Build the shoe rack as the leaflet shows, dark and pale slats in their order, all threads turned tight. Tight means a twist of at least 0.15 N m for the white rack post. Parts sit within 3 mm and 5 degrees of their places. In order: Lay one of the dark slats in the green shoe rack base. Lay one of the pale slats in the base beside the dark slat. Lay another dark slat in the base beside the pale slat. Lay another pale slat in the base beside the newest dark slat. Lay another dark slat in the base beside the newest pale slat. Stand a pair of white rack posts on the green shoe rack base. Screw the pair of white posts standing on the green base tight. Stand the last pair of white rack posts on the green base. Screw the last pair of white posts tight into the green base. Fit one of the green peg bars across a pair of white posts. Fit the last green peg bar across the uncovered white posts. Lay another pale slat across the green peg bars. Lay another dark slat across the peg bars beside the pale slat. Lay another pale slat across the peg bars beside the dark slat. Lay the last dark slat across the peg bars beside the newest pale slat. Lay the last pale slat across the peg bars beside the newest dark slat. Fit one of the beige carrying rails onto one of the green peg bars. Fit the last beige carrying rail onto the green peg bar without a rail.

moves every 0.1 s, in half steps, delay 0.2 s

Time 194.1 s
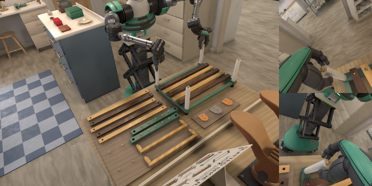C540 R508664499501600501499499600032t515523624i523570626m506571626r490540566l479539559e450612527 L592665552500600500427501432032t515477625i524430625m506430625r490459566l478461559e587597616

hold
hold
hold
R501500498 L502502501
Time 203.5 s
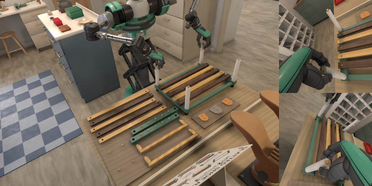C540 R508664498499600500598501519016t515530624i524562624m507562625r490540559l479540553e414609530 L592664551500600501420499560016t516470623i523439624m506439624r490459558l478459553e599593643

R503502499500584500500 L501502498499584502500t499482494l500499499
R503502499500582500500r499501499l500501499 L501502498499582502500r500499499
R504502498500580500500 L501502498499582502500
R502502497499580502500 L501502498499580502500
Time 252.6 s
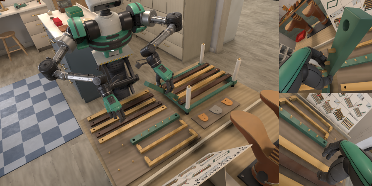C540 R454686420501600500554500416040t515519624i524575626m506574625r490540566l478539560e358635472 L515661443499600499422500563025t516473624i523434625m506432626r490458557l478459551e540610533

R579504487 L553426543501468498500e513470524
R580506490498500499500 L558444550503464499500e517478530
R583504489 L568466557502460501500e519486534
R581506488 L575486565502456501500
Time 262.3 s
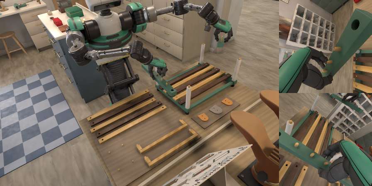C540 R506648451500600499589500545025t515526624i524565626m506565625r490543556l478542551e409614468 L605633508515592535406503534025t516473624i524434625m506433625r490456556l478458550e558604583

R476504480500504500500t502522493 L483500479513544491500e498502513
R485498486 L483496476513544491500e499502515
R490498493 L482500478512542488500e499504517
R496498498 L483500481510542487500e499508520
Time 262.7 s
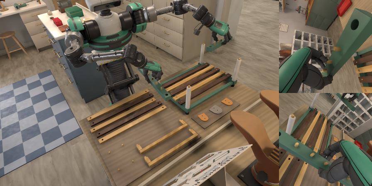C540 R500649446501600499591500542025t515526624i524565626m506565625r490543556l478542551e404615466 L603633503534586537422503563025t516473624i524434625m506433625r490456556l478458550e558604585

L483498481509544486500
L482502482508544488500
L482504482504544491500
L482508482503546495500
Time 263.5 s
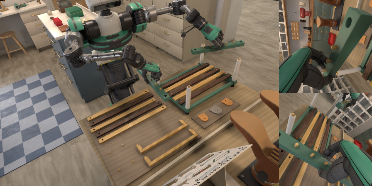C540 R499649445501600499591500542024t515526624i524565626m506566625r490543556l478542551e404615466 L596634494565575512479503598024t516472624i524433625m506434625r490456556l478458550e557609596

L485516484500548500500
L486518482500548500500
L487518485499546502500m501511495
L490516489499546502500
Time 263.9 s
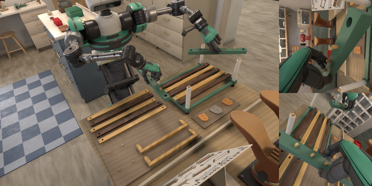C540 R499649445501600499591500542024t515526624i524565626m506566625r490543556l478542551e404615466 L593638489566574488514503599024t516472624i524433625m505434625r490456556l478458550e556611601

L494516490500548500500
L496516494501548498500
L498516499500548500500
L501514503500548500500
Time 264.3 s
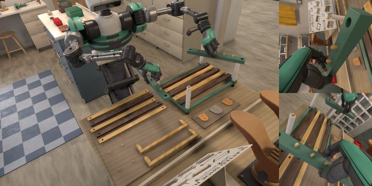C540 R499649445501600499591500542024t515526624i524565626m506566625r490543556l478542551e404615466 L591642485558575467547503588024t516472624i524433625m507434625r490456556l478458550e555612603

L501514503500546500500
L501514503500544500500
L501512503500538500500
L499506502500526500500
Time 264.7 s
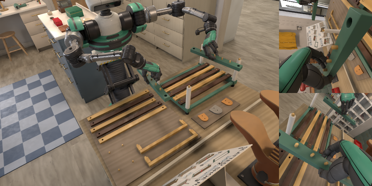C540 R499649445501600499591500542024t515526624i524565626m506566625r490543556l478542551e404615466 L590646484543575449574503567024t516472624i524433625m507434625r490456556l478458550e556612600

L500502500500516500500
L500500500
hold
hold
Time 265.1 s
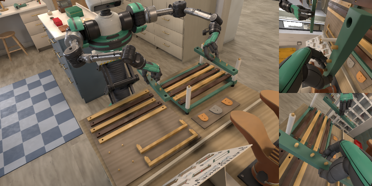C540 R499649445501600499591500542024t515526624i524565626m506566625r490543556l478542551e404615466 L590648484531574441587503550024t516472624i524433625m507434625r490456556l478458550e557612595

L499498502
hold
hold
L499498502
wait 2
B500501501
B497506508
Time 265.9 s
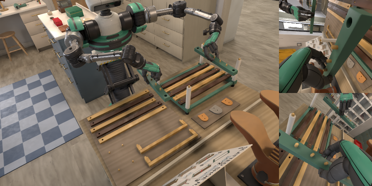C540 R499649445501600499591500542024t515526624i524565626m506566625r490543556l478542551e404615466 L590648484531575441587503549024t516472624i524433625m507434625r490456556l478458550e557612595

L499498502 B493516520
B489525532
B486530539
Lt500480494i498510497m499511496 B486530539
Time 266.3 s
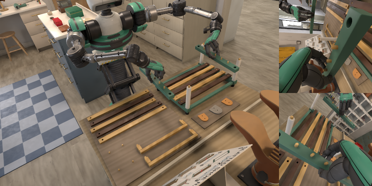C540 R506649450501600500589499545024t515526624i524565626m506566625r490543556l478542551e409615467 L595648493534575443585502553024t516472624i524433625m507434625r490456556l478458550e559612601

B489524531
B494513518
hold
hold
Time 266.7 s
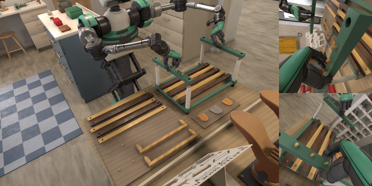C540 R529648471500600499584501554024t515526624i524565626m506566625r490543556l478542551e429615476 L613648523539574445579504561024t515472624i523433625m506434625r490456556l478458550e563612625

hold
hold
hold
hold
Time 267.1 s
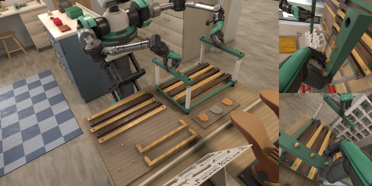C540 R527649469501600500584499554024t515526624i524565626m506566625r490543556l478542551e430615477 L611648521539575446579502561024t515472624i523433625m506434625r490456556l478458550e563612627

hold
hold
hold
hold
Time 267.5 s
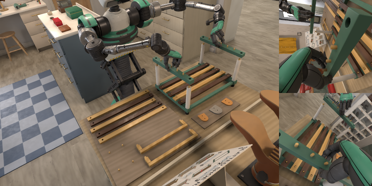C540 R528649470501600499584500555024t515526624i524565626m506566625r490543556l478542551e430615477 L612648523539575446579503561024t515472624i523433625m506434625r490456556l478458550e563612627

R501502503 L501502503496502502500
R501506503500502500500 L501504503492502504500
R500510500 L503508502490504508500
R500514500500502500500 L503510502487506508500
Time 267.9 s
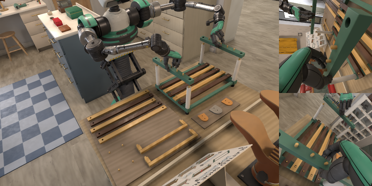C540 R528649470501600499584500554024t515526624i524565626m506566625r490543556l478542551e430615477 L612648523538574444579505561024t515472624i523433625m506434625r490456556l478458550e563612627

R502512501500502500500 L503508502488504507500
R501508503500502500500 L501506503492502504500
R499502502 L501502503496502502500
hold
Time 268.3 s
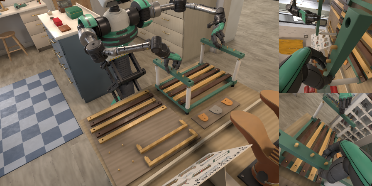C540 R528652470501600499585500553024t515526624i524565626m506566625r490543556l478542551e430617477 L612650523532571438580514558024t515472624i523433625m506434625r490456556l478458550e563613627

hold
hold
L497500501
R499502502 L497504501
R499506502 L499508502
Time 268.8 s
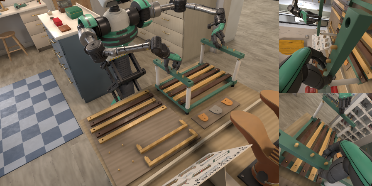C540 R528652470501600499585500553024t515526624i524565626m506566625r490543556l478542551e430617477 L612651523531571437581515557024t515472624i523433625m506434625r490456556l478458550e563613627

R500508500 L499508502
R500506500 L497506501
R499506502 L497506501
R499504502 L499504502
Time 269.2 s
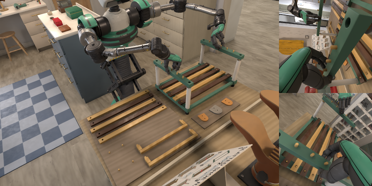C540 R528654470501600499585500553024t515526624i524565626m506566625r490543556l478542551e430617477 L612653523531571437581515557024t515472624i523433625m506434625r490456556l478458550e563613627

R500504500 L499504502
R500506500 L500506500
R499508502 L500508500
R499508502 L499508502
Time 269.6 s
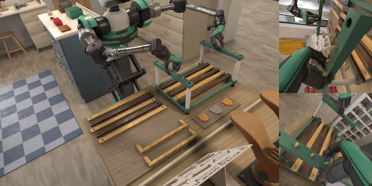C540 R528655470501600499585500553024t515526624i524565626m506566625r490543556l478542551e430618477 L612654523531571437581515557024t515472624i523433625m506434625r490456556l478458550e563614627

R498504499
hold
hold
Rt501521494m500492497 L498502499t502481494m500510496
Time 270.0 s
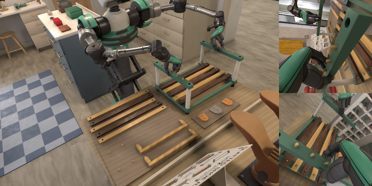C540 R528657470501600499585500553024t515526624i524565626m506566625r490543556l478542551e429619477 L612655523531571437581515557024t515472624i523433625m506434625r490456556l478458550e563614627

R500502500t501510498i499494499m500496499 Lt501491498i500505499m500505499
R500504500t501500500i500501500m499500500 L500504500t500501500i500499500m500499500
Rt500499500m500501500
R500504500500500500500t500499500i500502500m500502500 Lt500501500i500498500m500498500
Rt500498500i500502500m500502500 L498502499t500502500i500498500m500497500
Rt500497500i500503500m500503500 Lt500503500i500497500m500496500
R501496503t500497500i500505500m500504500r500499504l500499501 L498498499t500504500m500495500
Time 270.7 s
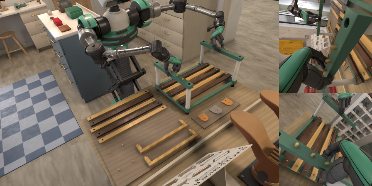C540 R528657470501600499585500553029t515523624i524567626m506567625r490543556l478542551e429619477 L612656523531571436581516557027t515474624i523431625m506433625r490456556l478458550e563614627

R501494503t500499500l501498505 L498494499m500497500
R500488500r500497504l500498504 L500486500i500499500r500502503l501502503
R498478499m501501500r500499505l501498504 L501474503r500501503l500501503
R497464498r500499505l501498503 L497458498502498501500r500502506l501502506
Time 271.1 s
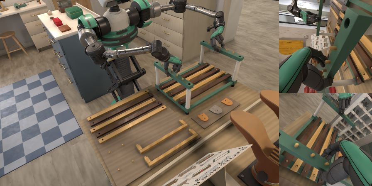C540 R529657470501600499585500553036t515521624i524572626m506571625r490542559l478541553e429619477 L612656523531571437581515557035t514478624i523428625m506428625r490456556l478458550e563614627

R492454497500502500500r500501503 L487448491501496503500t501500500r500501503l500501503
R482454488500510500500r500500502l500500502 L466454475501488506500l501502503
R466464475500516500500e461480483 L446468459503482509500r500500502l501501503
R450480464500524500500e438486478 L427480444506476513500
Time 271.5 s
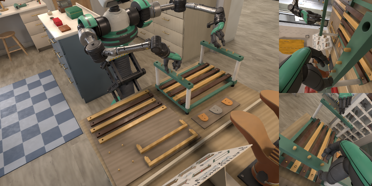C540 R528650470501600499585500552036t515521624i524572626m507572625r490540565l479538557e429616476 L611648522531572437580516558036t515479624i523428626m506428625r490459561l478460556e563613627

R437492453500530500500r500500501l500501501 L417492437508472517500r500500502
R432500447500532500500 L412496434507470519500r500500502l500500501
R430500446502532501500 L413498432505470518500r500500502
R431500449502534501500 L413498432505470518500e513482466
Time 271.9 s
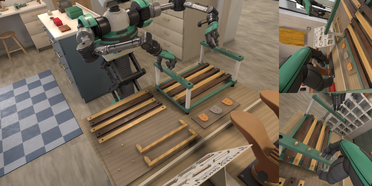C540 R518645463501600499593500537036t515521624i524573626m507572625r490540566l479539559e417614472 L596644512534577447567520572036t515479624i523428626m506428625r490459563l479461559e563612629

R431500449500534500500 L414498435507470519500r500501501e514474454
R431500449500532500500 L414496435507470519500r500501501e514472444
R431500449500532500500 L414498435507470519500e511472433
R434498448500534500500 L416496434505470518500e508472423
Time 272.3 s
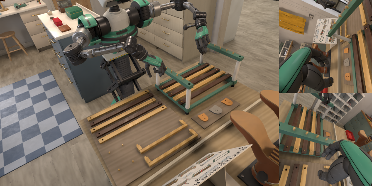C540 R503645452501600499599499512036t515521624i524573626m507572625r490540566l478539559e400614471 L577643498534584458547523585036t515479624i523428626m506428625r490459565l479462559e565609621

R432500450500534500500 L416498434505468518500e505470414
R434510451500532500500 L416498434506468516500
R437520453500530500500 L418496433506470516500
R441536455499528502500e456502512 L418498433507470519500
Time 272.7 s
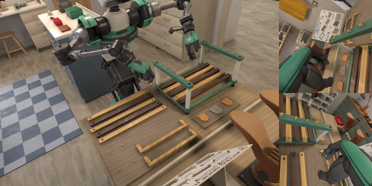C540 R487645441501600499599499487036t515521624i524573626m507572625r490540566l478539559e386614472 L558644485530591470524523594036t515479624i523428626m506428625r490460566l479462559e566602605

R446548459499526502500 L416498434507470519500
R447552460500526500500 L416498434505470518500
R448556463500524500500 L418500435506470516500e457482399
R449556461500524500500 L423510439504472515500e450488406
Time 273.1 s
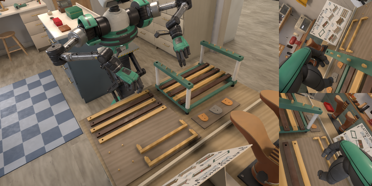C540 R474652431501600498594499466036t515521624i524573626m507572625r490540566l478539559e376615475 L539643471523596482499519598036t515479624i523428626m506428625r490460566l479462559e562598582

R447556460500526500500 L429524445504474515500e450500416
R447556460500526500500 L439550454504478512500
R449554461500526500500 L449570461503482509500
R448556463500526500500 L457584467502484508500
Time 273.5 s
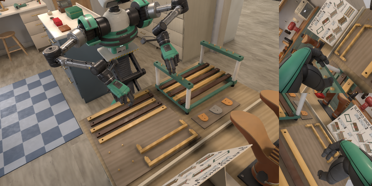C540 R463665423501600499586499449036t515521624i524573626m507572625r490540566l478539559e369619478 L521646459514599491476513596036t515479624i523428626m506428625r490460566l479462559e552596562

R446554462500526500500 L461590469502486508500e461544450
R449554461500526500500 L460594470502486508500e456544451
R449554461498526499500 L460592470503486507500e450548452
R446558462498524499500 L460592470503486507500e449552458
